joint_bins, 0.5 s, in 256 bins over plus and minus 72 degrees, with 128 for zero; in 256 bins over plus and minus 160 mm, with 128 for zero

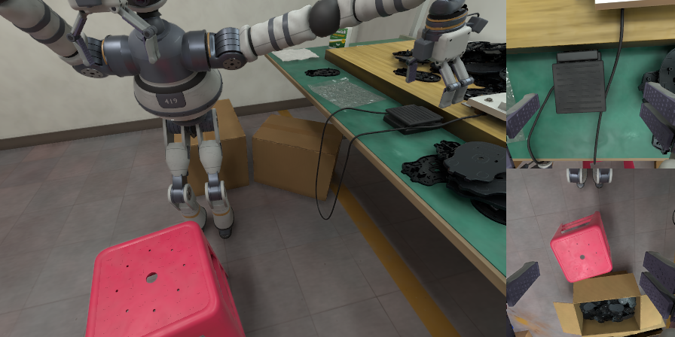R joints 159 9 89 79 -48 -103 75, 344 7 1045, 0 0 -100, 0 100 0, 120. L joints 162 68 51 42 -100 -102 -118, 336 700 935, -8 27 -96, 99 12 -5, 120. Torso joints 366. Camera 863 249 1174, -77 2 -64, 6 100 -4

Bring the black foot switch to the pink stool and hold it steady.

128 128 128 128 128 128 128 255 126 136 143 125 114 128 124 255 129
